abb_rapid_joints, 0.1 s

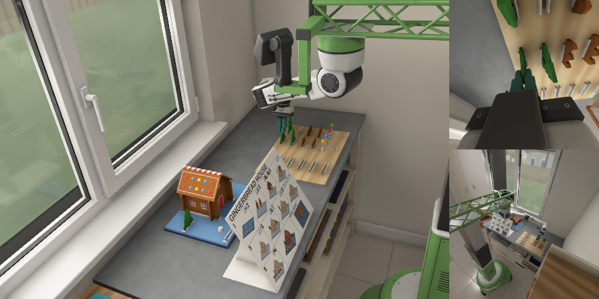R joints 17 66 91 56 -67 -88 13, 693 -402 76, 0 20 -98, -100 -1 0, 9. Torso joints 601. Base. Camera 38 1234 1052, 45 -73 -52, -88 -46 -11
MoveAbsJ [16.6,65.7,90.6,56.4,-66.9,-87.5,13.4], vmax, fine, tool0;
g_MoveTo 8.8;
Set_torso [600.6];
Set_base [0.0,0.0,0.0];

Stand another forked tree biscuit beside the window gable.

g_MoveTo 0.0;
Set_base [0.1,0.0,0.0];
